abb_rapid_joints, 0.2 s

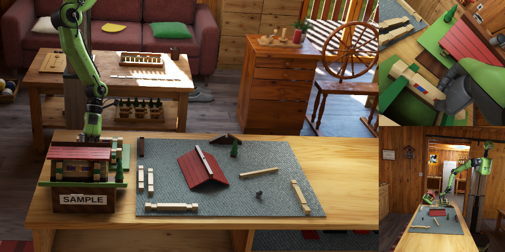R joints -53 48 76 -40 121, 7 -597 67, -13 0 -99, 3 -100 -1, 14, tips 15 32 124, 23 60 125, 7 60 125, -11 43 56. Torso joints 935. Base. Camera 167 -2123 1036, 11 87 -49, 99 -8 8
MoveAbsJ [-52.8,47.5,75.7,-40.1,120.6], vmax, fine, tool0;
g_MoveTo 13.6;
Set_thumb [14.9,31.7,124.0];
Set_index [23.4,60.5,125.0];
Set_middle [6.7,60.1,124.8];
Set_ring [-10.7,43.3,56.1];
Set_torso [935.3];
Set_base [0.0,0.0,0.0];

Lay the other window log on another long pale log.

MoveAbsJ [-52.7,47.5,75.5,-39.9,120.6], vmax, fine, tool0;
g_MoveTo 14.3;
Set_thumb [14.8,30.4,124.1];
Set_index [23.5,62.4,125.0];
Set_middle [6.7,62.1,124.8];
Set_ring [-10.7,43.4,56.1];
Set_base [0.1,0.0,0.0];
